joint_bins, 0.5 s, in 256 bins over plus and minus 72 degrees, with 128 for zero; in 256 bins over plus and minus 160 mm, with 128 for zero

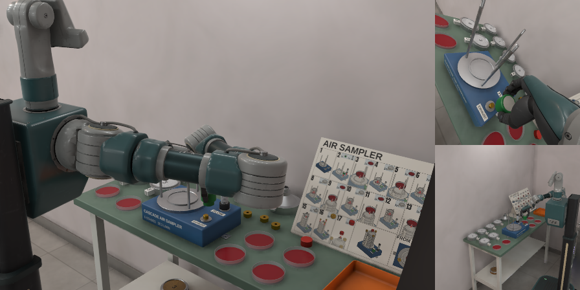R joints 78 77 -88 135 -126 57 -134, 432 -179 149, 1 -1 -100, 93 37 1, 37, tips 16 21 124, 24 71 125, 6 73 125, -10 43 56, -22 42 51. Torso joints 657. Base. Camera -611 -909 772, 78 52 -35, 55 -83 -1

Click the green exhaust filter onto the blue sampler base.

127 126 127 128 125 127 130 57 128 128 128 128 128 128 128 128 128 128 128 128 128 128 128 128 128 128 128
